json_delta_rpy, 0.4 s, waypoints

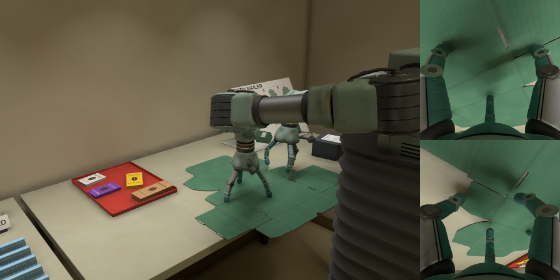R 571 -150 815, 1 17 -98, 3 98 17, 96, tips 0 -56 147, 48 28 147, -48 28 147. L 545 80 794, 0 0 -100, 2 100 0, 142, tips 0 83 146, 72 -41 146, -71 -41 147. Base. Camera -221 874 1367, 72 -61 -33, -65 -76 -3

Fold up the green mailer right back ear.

{"right": {"position": {"x": 1.9, "y": -3.5, "z": -2.4}, "rotation": {"roll": -0.1, "pitch": 0.0, "yaw": -0.1}, "grip": 0.68, "thumb": {"thumb_x": 0.0, "thumb_y": 0.5, "thumb_z": 0.0}, "index": {"index_x": 0.7, "index_y": 0.3, "index_z": 0.0}, "middle": {"middle_x": -0.4, "middle_y": 0.3, "middle_z": 0.0}}, "left": {"position": {"x": -1.5, "y": 1.2, "z": -11.7}, "rotation": {"roll": 0.1, "pitch": 0.1, "yaw": -0.1}, "thumb": {"thumb_x": 0.0, "thumb_y": -1.9, "thumb_z": 1.0}, "index": {"index_x": -2.9, "index_y": -0.8, "index_z": 1.1}, "middle": {"middle_x": -0.2, "middle_y": -0.2, "middle_z": -0.1}}, "base": {"forward": -0.1, "left": 0.0, "turn_left": 0.0}}
